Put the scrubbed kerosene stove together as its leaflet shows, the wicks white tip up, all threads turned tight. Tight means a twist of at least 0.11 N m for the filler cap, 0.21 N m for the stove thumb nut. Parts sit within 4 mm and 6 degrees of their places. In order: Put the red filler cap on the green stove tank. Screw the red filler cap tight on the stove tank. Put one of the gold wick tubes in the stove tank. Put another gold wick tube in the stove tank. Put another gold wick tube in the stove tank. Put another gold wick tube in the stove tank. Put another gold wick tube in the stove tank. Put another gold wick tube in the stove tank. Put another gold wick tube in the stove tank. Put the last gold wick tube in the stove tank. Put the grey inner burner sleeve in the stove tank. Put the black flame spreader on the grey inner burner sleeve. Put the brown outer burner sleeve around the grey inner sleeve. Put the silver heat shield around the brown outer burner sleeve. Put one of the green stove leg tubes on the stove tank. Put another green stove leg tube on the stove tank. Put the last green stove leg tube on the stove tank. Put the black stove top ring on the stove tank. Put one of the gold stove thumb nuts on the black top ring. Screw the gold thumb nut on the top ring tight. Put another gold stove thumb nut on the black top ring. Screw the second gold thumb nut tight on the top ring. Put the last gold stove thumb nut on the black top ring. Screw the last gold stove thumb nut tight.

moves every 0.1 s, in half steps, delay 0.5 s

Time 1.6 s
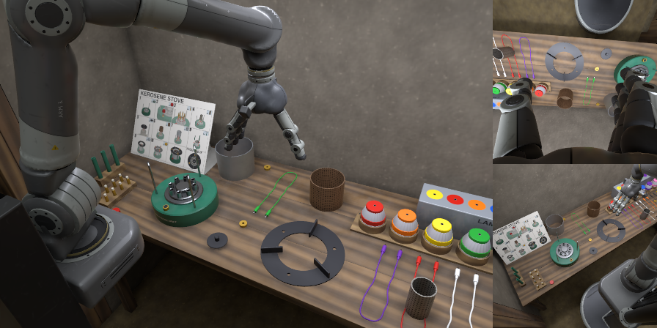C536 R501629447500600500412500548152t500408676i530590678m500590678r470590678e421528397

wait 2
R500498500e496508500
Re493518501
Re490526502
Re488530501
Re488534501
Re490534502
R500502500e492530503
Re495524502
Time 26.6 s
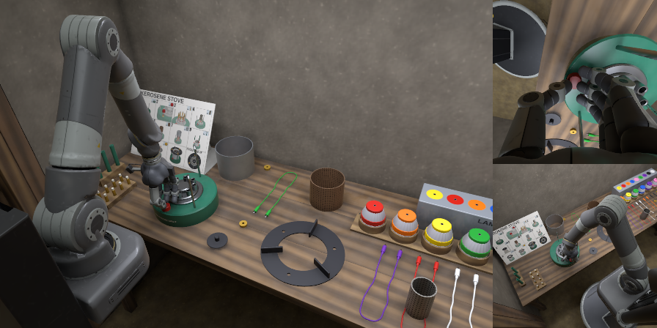C536 R410715501501600501521499598007t500483676i530515678m500513677r470515678e410559454

R499512497498574499500
R499516497498594499500m500504503
R499518497497598501500
R499522497499600502500m500505504
R499526497499600502500
R497528496497600501500m500506504
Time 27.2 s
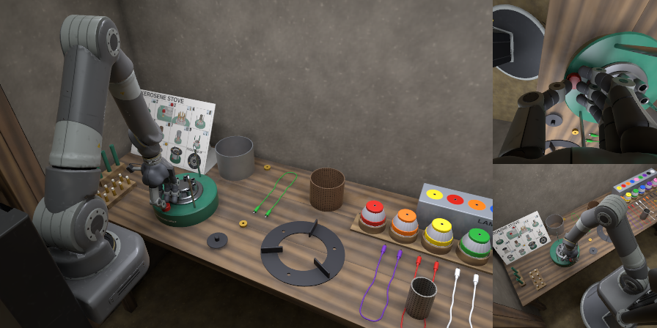C536 R410715501500600502524498597006t500483676i530515678m500513677r470515678e410559454

R497532496497600501500t500501500
R497534496497598501500m500507505
R499536497499598502500i500502501m500507506
R499538497499600502500m500508506
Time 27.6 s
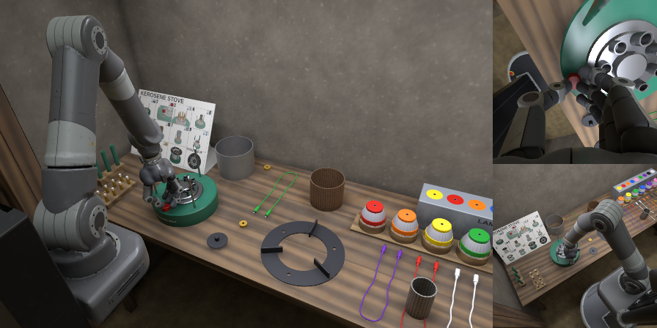C536 R410716501501600501585498552006t500483676i530514677m500512676r470514678e402559456

R497538496498596499500
R498536499498566499500m500509507e481524524
R498536499498528499500t500502501m500510507
hold
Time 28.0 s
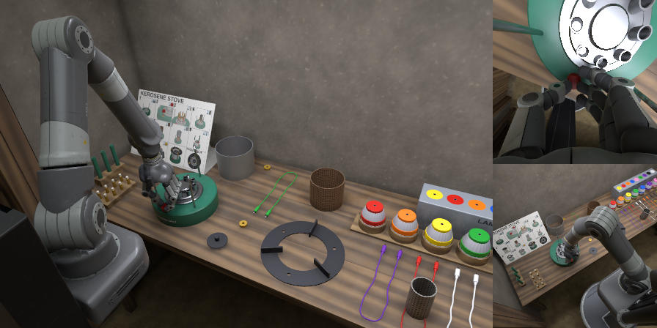C536 R410716501501600500598499482006t500483675i530514678m500513676r470514678e393560457

Rm500511508
Rm500511508
R501540498m500512508
R499544497499504502500
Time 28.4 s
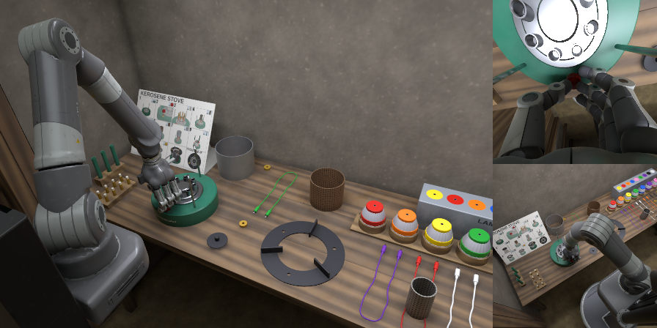C536 R410716501501600500569499427006t500483675i530515678m500512676r470514678e386561458

R498544499499526502500m500514508
R498544499498550499500t500502500
R498544499498542499500m500515508
hold
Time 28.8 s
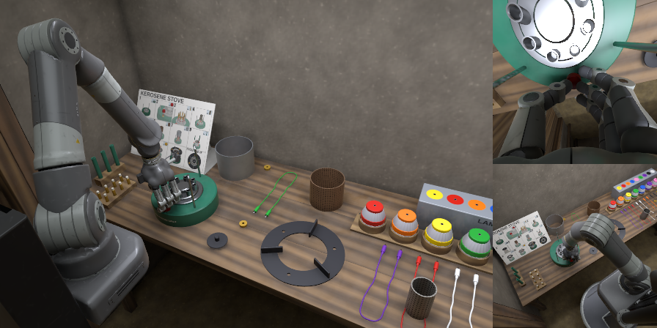C536 R410716501501600500567499426006t500483676i530515678m500512677r470515678e386561458

R501544498499506502500m500516509
Rm500517509
hold
R498544499m500518509
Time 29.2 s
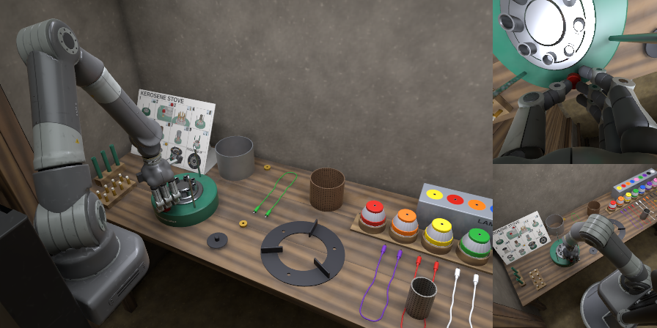C536 R410716500500600500558500418006t500483676i530515678m500512677r470514678e384562458

Rt500502499m500519509
R498544499500506500500
R498544499500526500500m500520509
R498544499500550500500
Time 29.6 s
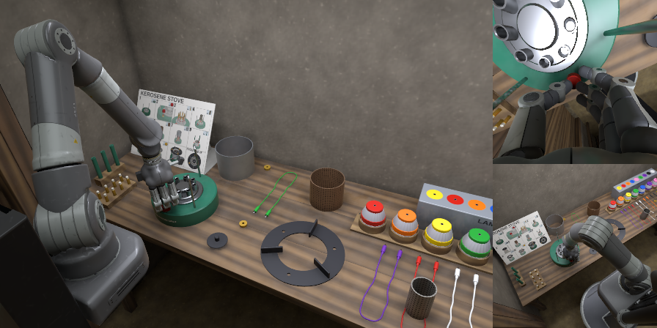C536 R410716500500600500547499412005t500483676i530515678m500512677r470514678e384562458

R498544499499542502500
R496544498499520502500m500521510
hold
Rm500522509
Rt500499500i500502500m500526509r500503500
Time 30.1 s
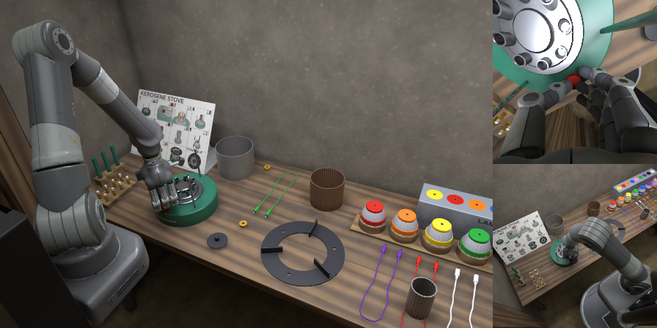C536 R410716500501600500536499407005t500483676i530515678m500512676r470514678e382562459

R495530497t500489500i500511500m500535508r500511500
R495512497t500487500m500538508
R495502497t500487500m500541507
R497496492t500495500i500503500m500540505
R501490498t500499500m500496497
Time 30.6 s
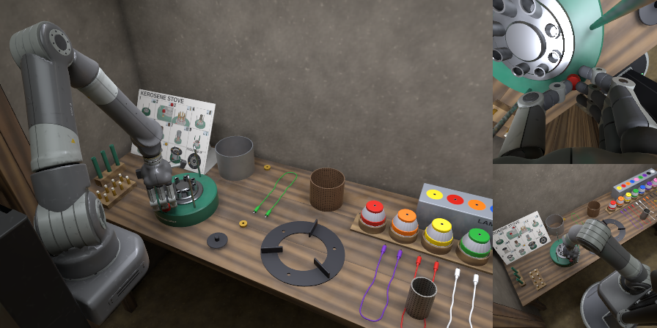C536 R410716500500600499523499403005t500483676i530515678m500512676r470514678e380563459

Rt500501500m500479495
Rm500477496
Rm500487497
hold
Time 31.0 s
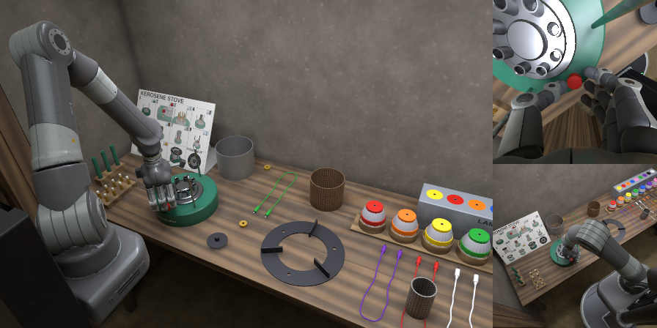C536 R410715501500600499524499403030t500474676i530524678m500528682r470524678e380563458

hold
hold
hold
hold
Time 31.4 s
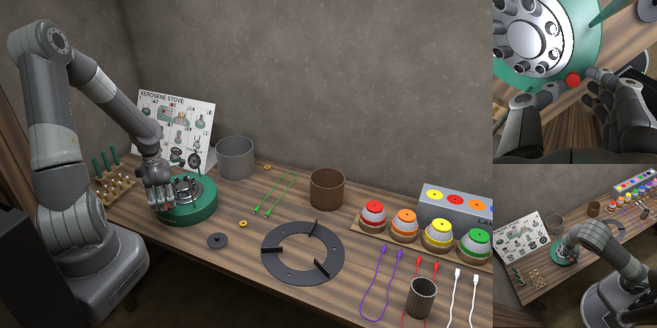C536 R409714500500600499522499403036t500471676i530525678m500531679r470525678e380562457

R502490501
R500476500
R500476500
R500486500
hold
R500500500
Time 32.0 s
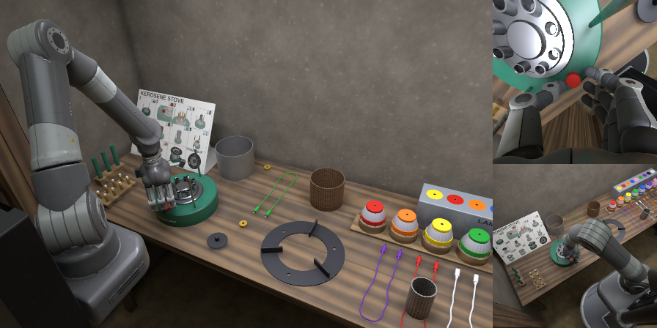C536 R410714500500600499522499403031t500472676i530525678m500526678r470525678e380562457

hold
hold
Ri500501500r500501501
Rt500491504i500514503m500509503r500515504
